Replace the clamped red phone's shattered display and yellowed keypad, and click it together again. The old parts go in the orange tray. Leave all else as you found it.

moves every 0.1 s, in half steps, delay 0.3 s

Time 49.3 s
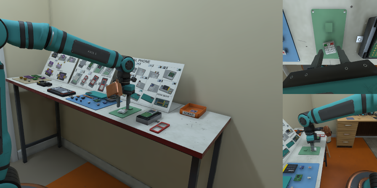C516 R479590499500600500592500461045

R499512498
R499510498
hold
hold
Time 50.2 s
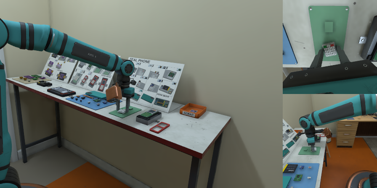C516 R478594499500600500592500461045

hold
R498500501500500500494
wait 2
R499502498
hold
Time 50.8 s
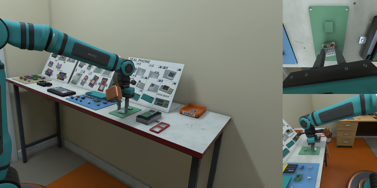C516 R478594499500600500592500461032

hold
R499494498
R499486498
R504466495
R513452488500504500500
R536450471500508500500
R561462455500514500500
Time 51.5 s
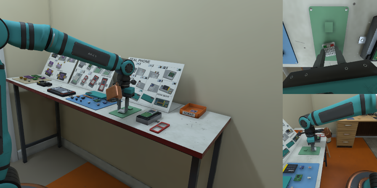C516 R479593499500600500592500461032

R586480438500520500500
R601492427499522498500
R604500425499524498500
R598502427499522498500
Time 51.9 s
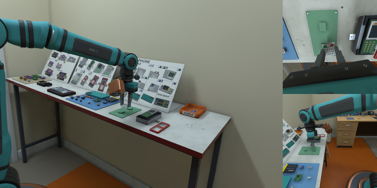C516 R484585495500600500590501457032

R580510443499518498500
R556514458499512498500
R530516477499508498500
R510512490
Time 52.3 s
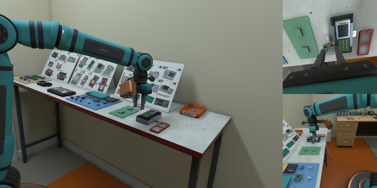C516 R502584482499600501584501445032

R500508497
hold
hold
hold
